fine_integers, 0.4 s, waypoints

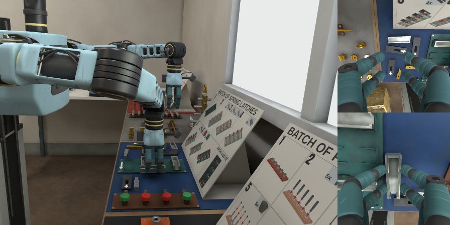R 416 -75 37, 0 0 -100, 6 -100 0, 18, tips 19 -18 130, 19 17 131, -19 17 130, -19 -18 130. L 506 197 189, 0 0 -100, 0 -100 0, 29, tips 19 23 131, 19 -23 131, -19 -23 131, -19 23 131. Base. Camera 371 -888 419, 11 97 -24, 99 -10 4
41623,-7545,3667,31350,1018,-20,1840,1865,-1761,13047,1857,1699,13056,-1857,1702,13044,-1857,-1769,13014,50603,19704,18902,-31408,0,40,2904,1857,2264,13078,1857,-2260,13098,-1857,-2260,13098,-1857,2299,13118,0,0,0

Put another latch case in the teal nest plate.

38161,-4327,5539,29846,9676,-2,339,1865,-513,12593,1857,-142,12241,-1857,-140,12254,-1857,-23,12277,50598,19722,18899,-31398,1,28,2936,1857,2286,13083,1857,-2281,13105,-1857,-2281,13105,-1857,2332,13139,-12,1,-1
